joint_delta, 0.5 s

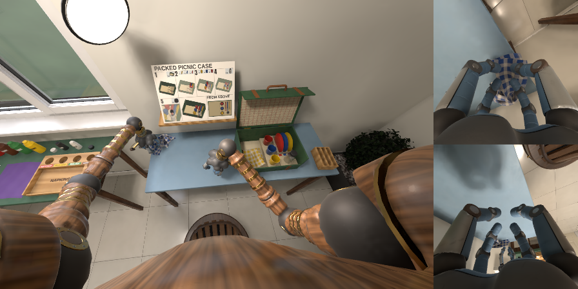R joints -90 -15 59 122 20 -98 -65, 479 -35 169, 14 24 -96, -25 95 20, 36, tips 0 -28 179, 28 0 179, 0 28 179, -27 0 179. L joints 51 47 -81 67 47 -79 -66, 730 398 75, 3 0 -100, -15 99 -1, 36, tips 0 28 179, 28 0 179, 0 -28 179, -28 0 179. Torso joints 555. Base. Camera 105 -7 1005, 53 -7 -84, -13 -99 0

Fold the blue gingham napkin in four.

R500500500500500500500501t500500500i500500500m500500500r500500500 L466499509436510526469501t500500500i499500500m500500500r500500500 B500500500
